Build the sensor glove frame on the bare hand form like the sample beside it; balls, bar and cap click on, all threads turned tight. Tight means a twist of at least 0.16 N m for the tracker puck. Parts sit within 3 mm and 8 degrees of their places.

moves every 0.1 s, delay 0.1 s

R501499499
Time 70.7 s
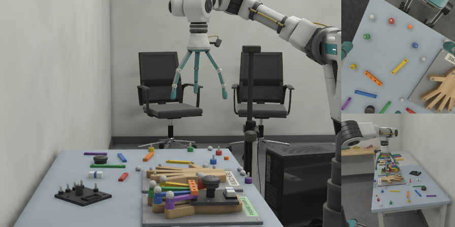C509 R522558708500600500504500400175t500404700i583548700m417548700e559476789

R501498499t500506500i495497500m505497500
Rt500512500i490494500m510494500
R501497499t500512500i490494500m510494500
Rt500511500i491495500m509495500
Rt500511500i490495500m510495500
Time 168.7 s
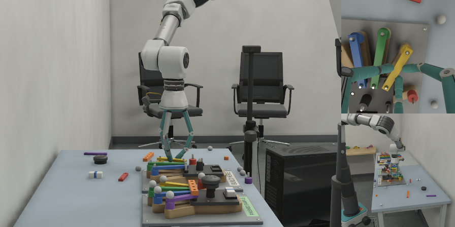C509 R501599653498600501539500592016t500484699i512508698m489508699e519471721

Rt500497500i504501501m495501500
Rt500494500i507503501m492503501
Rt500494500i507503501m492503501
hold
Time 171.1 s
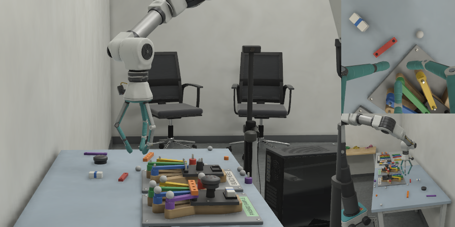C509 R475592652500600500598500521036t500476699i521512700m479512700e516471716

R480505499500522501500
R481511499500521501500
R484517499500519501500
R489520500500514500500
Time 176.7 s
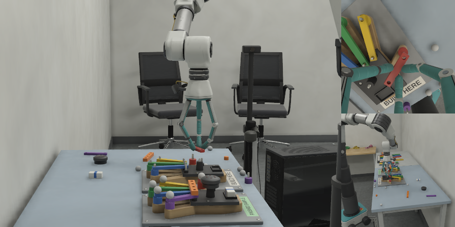C509 R521591657501600500589499545015t500484699i511508699m490508699e525467729

R502499500500500501500t500504499i498497499m502497499
R502503500499500502500i498498499m502498499
R503507500499500504500t500503499i499498500
R503510500i500499500m500499500
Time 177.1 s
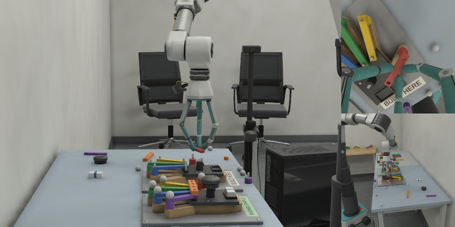C509 R521591657499600500589501545015t500484700i511508699m490507699e525467729

R503511500499500503500t500502499i501499500
R502511499m499499500
R501509500
R501505500t500503499i498497499m501498499
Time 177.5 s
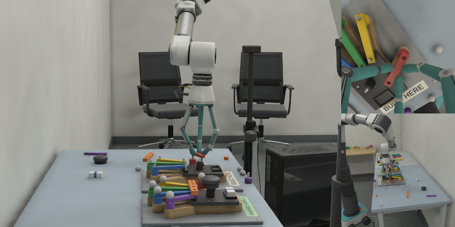C509 R521596657496600499589504545016t500484699i512508699m489508699e524468728

R501502500t500504499i497497499m503497499
hold
hold
hold
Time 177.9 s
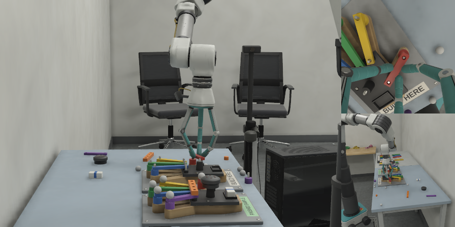C509 R521597657496600499589504545015t500484699i511508699m490507699e524469728

R502501499i498497499
R502504499
R501506499
R501507500t500503499i499498499
Rt500501500i499499500m501499500
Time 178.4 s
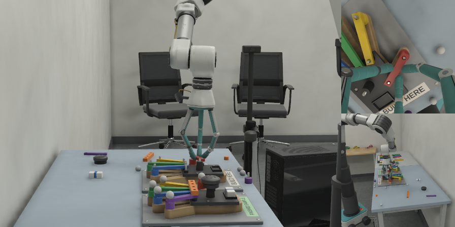C509 R521598657496600498589504545015t500484699i511507699m490507699e523470727

Rt500499500i501500500m499500500
Rt500499500i501501500m499501500
Rt500498500i502501500m498501500
Rt500498500i503502500m497501500
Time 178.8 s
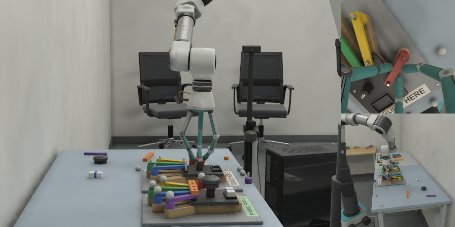C509 R521599657496600499589504545017t500482699i511508699m489508699e523470727

Rt500495500i506503500m494503500
Rt500497500i506502500m494503500
Rm495502501
hold
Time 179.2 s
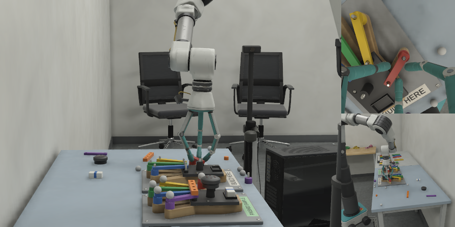C509 R521599657496600499589504545029t500478699i518511699m483511699e523470727

R502498500i501500501m498500501
R502492501m499500500
R503486505500499500500t500502500i499499500m501499500
R506484518501496500500t500504499i495497498m506496498
R510486534501493500500t500501500i499499500m501499500
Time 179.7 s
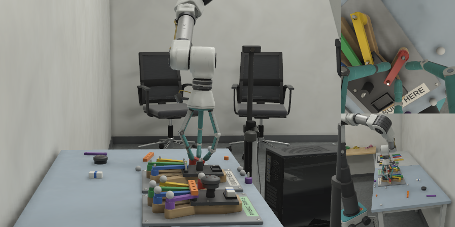C509 R521597658496600498589504545029t500479699i518510699m482511700e525468729

R514490550501490500500
R516494559500488499500
R517497563500487499500
R518498563501487499500
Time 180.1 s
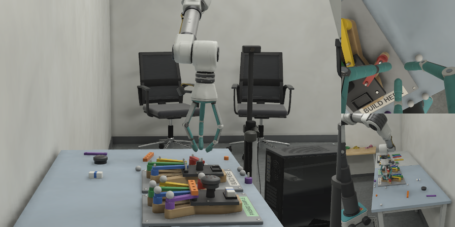C509 R524594671497600499584503554028t500480699i518510700m483510700e532462738

R521498563501487499500e539473531
R524498561501487499500e538472527
R531498557501487499500e537475523
R538500551501487499500
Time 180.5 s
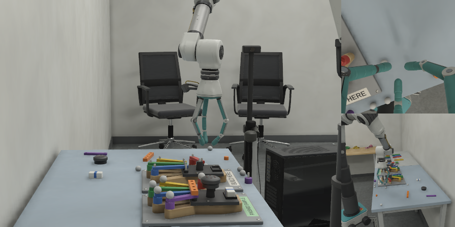C509 R530594693498600499575502566028t500480699i518510700m482510700e545453749

R541506541501489499500
R540513530500491499500
R529518517500494499500
R517519508
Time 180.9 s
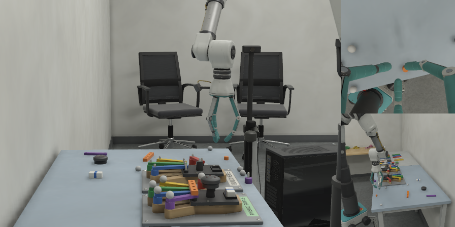C509 R543596708499600500566501575028t500480699i518510700m482510700e553447754

R507514502
hold
hold
hold
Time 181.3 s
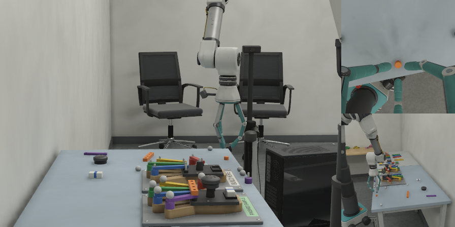C509 R547601711500600500563501577028t500480699i518510700m482510700e551449752

hold
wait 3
R501500498
hold
hold
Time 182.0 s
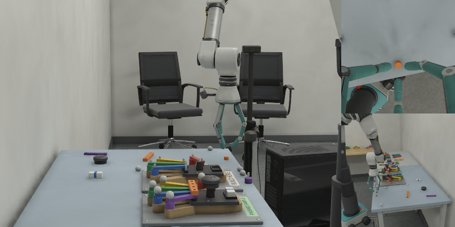C509 R547601710500600500564500577028t500480699i518510700m482510700e550449752

hold
R501506499
R502513499
R502518498
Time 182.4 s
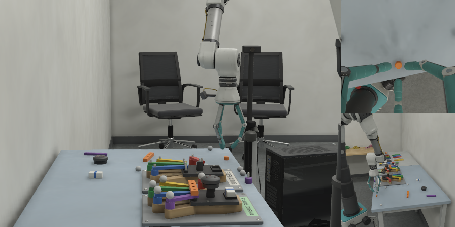C509 R546602710500600500564500577028t500480699i518510700m482510700e550450752

R502520498
R501519499
R502517499
R502511499
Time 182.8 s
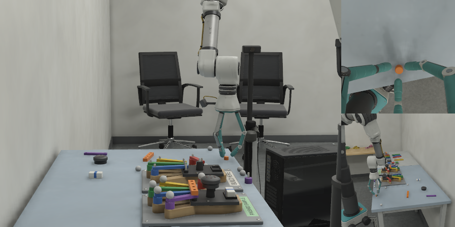C509 R547609710500600500564500577028t500480699i518510700m482510700e545455749

hold
hold
Rt500502500i497499500m503498500
Rt500505500i495498500m504497500
Rm505497500
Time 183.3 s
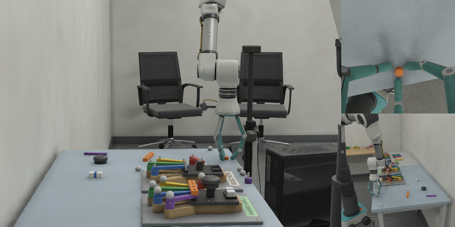C509 R547611710500600500564500577025t500481699i516509700m484509700e542457747

Rt500505500i496498500m504498500
Rt500503499i496498499m504498499
Ri496497499m504498499
Rt500502500i496497499m504498499
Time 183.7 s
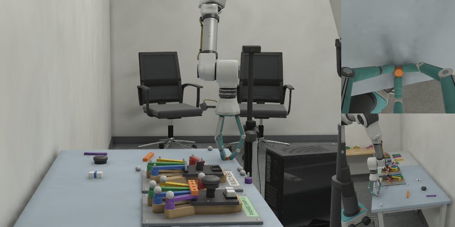C509 R547611710500600500564500577014t500487699i512507699m488507699e542457747

Rt500502500
Ri497499499
hold
Ri496499499
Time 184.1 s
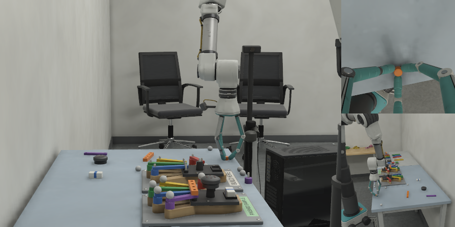C509 R547611710500600500564500577013t500487699i512506700m489506699e542457747

hold
hold
R501491500
R501480499
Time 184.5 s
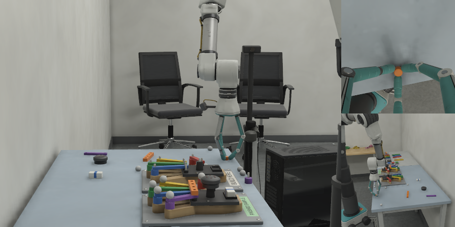C509 R547611710500600500564500577013t500487699i511506700m489506699e543457747

R499464498
R496451496e535467520
R485444492e538467519
R473445485
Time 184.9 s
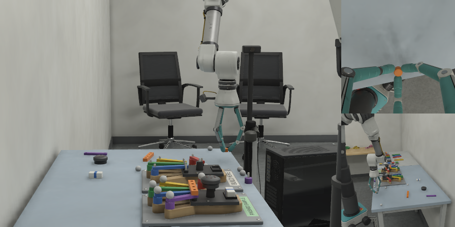C509 R545599710500600500564500577013t500487699i511507700m489506700e553447754

R460460475
R452477465
R454491452
R462497442
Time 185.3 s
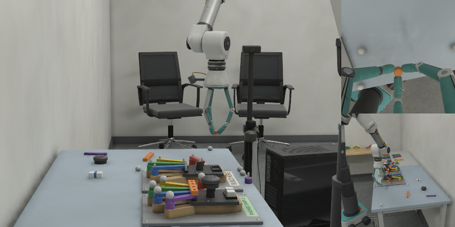C509 R532587701500600500563500577013t500487699i511507700m489506700e552446753

R475499433
R486499429
R493499427
R497499427
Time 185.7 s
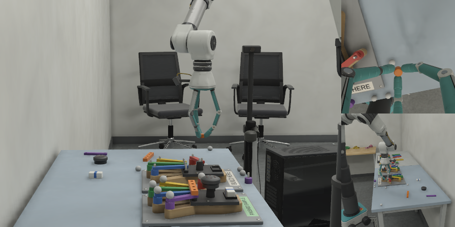C509 R523587680500600500564500577013t500487699i511507700m489506700e538457744

R499500430
R501501436
R501503449
R502505464
